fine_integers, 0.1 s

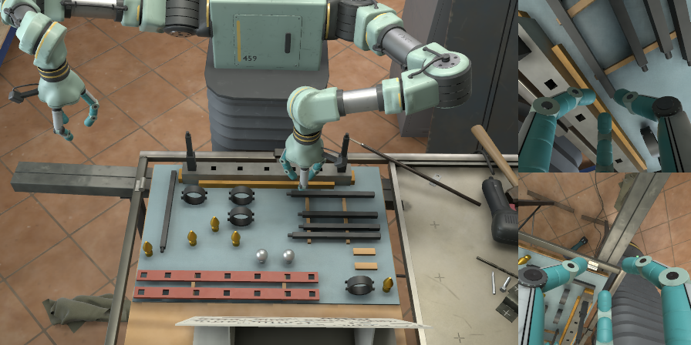R 376 -424 245, 0 0 -100, -99 10 0, 46, tips 0 -31 147, 27 16 147, -26 15 147. L 388 92 95, 0 -1 -100, 100 2 0, 26, tips 0 21 146, 18 -10 147, -18 -10 146. Base. Camera 1276 20 1186, -64 -2 -77, -4 100 0
37626,-42414,24537,-21024,23328,40,4591,0,-3128,14672,2683,1560,14679,-2648,1525,14658,38845,9152,9533,21924,22457,-135,2608,0,2127,14647,1816,-1040,14655,-1815,-1041,14623,0,0,0

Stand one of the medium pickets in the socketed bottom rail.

37631,-42408,24539,-21057,23312,42,4598,0,-3209,14682,2642,1594,14686,-2639,1597,14686,38833,9084,9233,21920,22472,-129,2659,0,2145,14651,1850,-1050,14668,-1867,-1045,14625,-7,5,2
